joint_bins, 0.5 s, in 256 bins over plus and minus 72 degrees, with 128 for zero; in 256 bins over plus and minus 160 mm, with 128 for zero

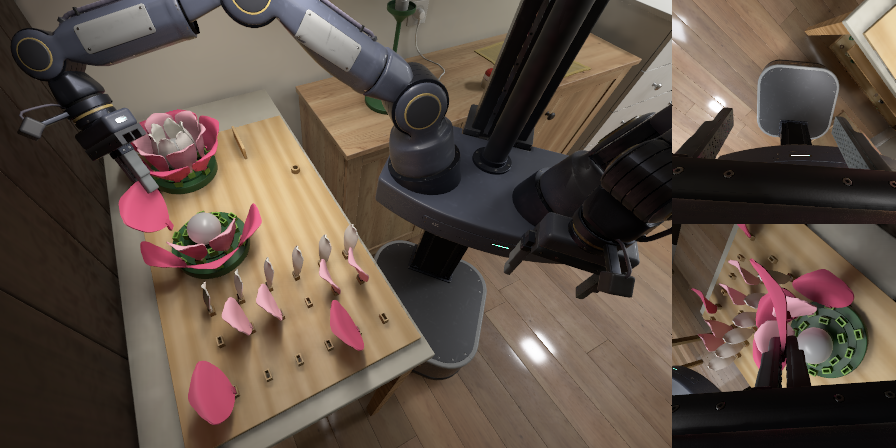R joints 58 39 9 47 12 97 -54, 417 -578 242, 21 54 -81, 10 -84 -54, 4. L joints -32 14 -2 127 -22 51 45, 301 100 203, 0 0 -100, 0 -100 0, 100. Torso joints 570. Base. Camera 666 -121 684, -55 -22 -80, -39 92 2

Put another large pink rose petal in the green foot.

142 145 126 116 132 123 121 12 128 128 128 128 128 128 128 232 128 128 128 128
